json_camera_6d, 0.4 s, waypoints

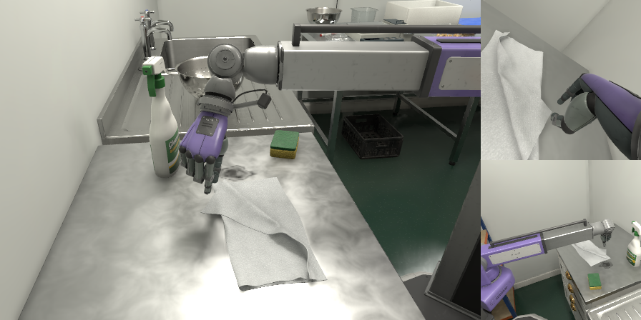R -58 44 713, -5 83 56, -32 52 -80, 7, tips 15 29 122, 15 66 123, 6 36 86, -8 31 78, -18 32 70. Camera 1379, -1 -85 -52
{"arm": {"position": [-0.058, 0.044, 0.713], "rotation": [0.948, 0.213, -0.238, -0.316, 0.516, -0.796], "gripper": 0.007, "thumb": [0.015, 0.029, 0.122], "index": [0.015, 0.066, 0.123], "middle": [0.006, 0.036, 0.086], "ring": [-0.008, 0.031, 0.078], "little": [-0.018, 0.032, 0.070]}}

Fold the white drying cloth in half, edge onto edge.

{"arm": {"position": [-0.060, 0.048, 0.719], "rotation": [0.958, 0.201, -0.203, -0.281, 0.529, -0.801], "gripper": 0.007, "thumb": [0.015, 0.029, 0.122], "index": [0.015, 0.066, 0.123], "middle": [0.007, 0.036, 0.086], "ring": [-0.009, 0.031, 0.078], "little": [-0.018, 0.033, 0.070]}}
